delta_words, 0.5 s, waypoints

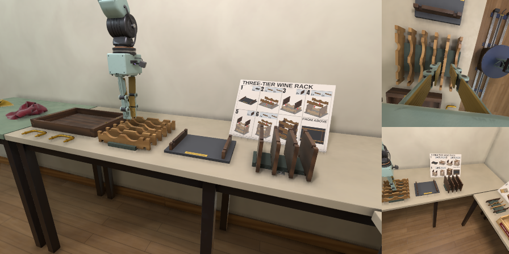R -261 235 846, 0 100 -2, -30 -2 -95, 32. Base. Camera 377, 0 33 94, 100 -1 0

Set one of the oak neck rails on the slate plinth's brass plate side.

R left 4 down 20 away 10 tipaway 1 cw 1 B500500500
